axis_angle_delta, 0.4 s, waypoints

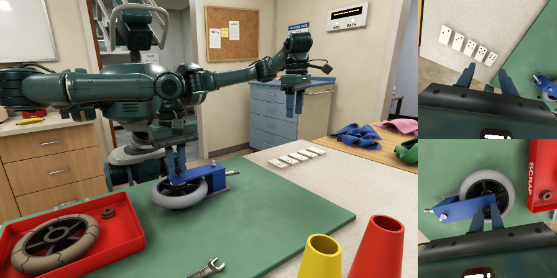R 461 -34 107, 0 0 -100, 0 -100 0, 16. L 459 386 194, 1 0 -100, 27 -96 0, 53. Base. Camera 970 -215 360, -83 46 -31, 49 87 -5

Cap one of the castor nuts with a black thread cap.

right position: 0.0 0.0 0.5; gripper: 0.0
left position: 0.0 0.0 0.0
base: 0.0 0.0 0.0
